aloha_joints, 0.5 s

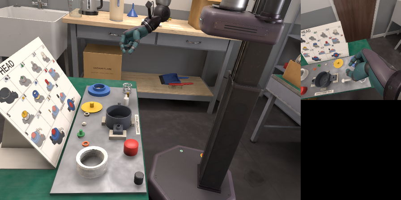R joints 20 59 10 127 -46 -45 52, 435 97 229, -2 69 -72, 98 -12 -15, 3, tips 16 33 123, 16 58 123, 6 43 73, -10 40 65, -21 39 59. Torso joints 881. Camera 198 975 512, 11 -87 -49, -97 -19 12
[0.355, 1.022, 0.182, 2.215, -0.797, -0.785, 0.905, 0.03, 0.016, 0.033, 0.123, 0.016, 0.058, 0.123, 0.006, 0.043, 0.073, -0.010, 0.040, 0.065, -0.021, 0.039, 0.059, 0.881]

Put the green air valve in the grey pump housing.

[-0.208, 1.004, 0.138, 2.004, -0.458, -0.504, 0.637, 0.11, 0.015, 0.028, 0.124, 0.015, 0.065, 0.125, 0.006, 0.043, 0.074, -0.010, 0.040, 0.066, -0.021, 0.039, 0.060, 0.881]
